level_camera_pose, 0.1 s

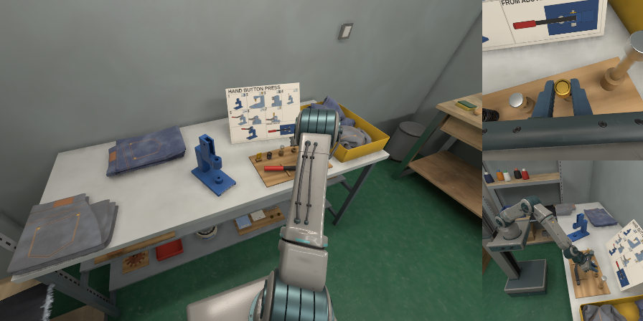R 279 662 838, -11 68 72, 99 0 15, 22. Base. Head -18 43. Camera 746, 0 69 73, 100 0 0
R570665459489568572599500515022 B500500500 E500500

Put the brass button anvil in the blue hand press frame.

R562662450482568571597500524009
